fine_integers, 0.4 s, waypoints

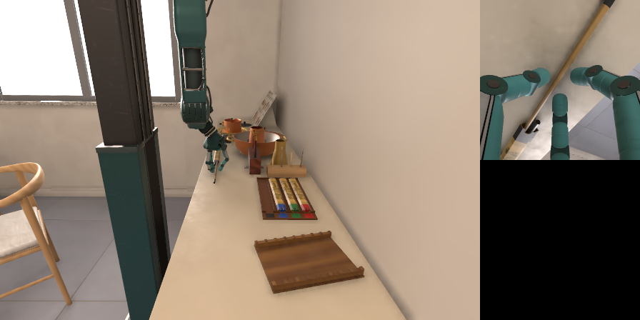R 127 294 23, 0 -2 -100, -100 3 0, 27, tips 0 -21 152, 19 11 152, -19 11 153. Base. Camera 161 -778 460, 7 93 -35, 100 -7 1
12671,29434,2269,21730,-22488,268,2698,0,-2150,15233,1892,1092,15236,-1908,1102,15279,0,0,0

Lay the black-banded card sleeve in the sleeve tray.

12842,25016,4340,24329,-19779,142,5667,0,-3703,15235,3192,1850,15233,-3202,1856,15283,3,0,-6
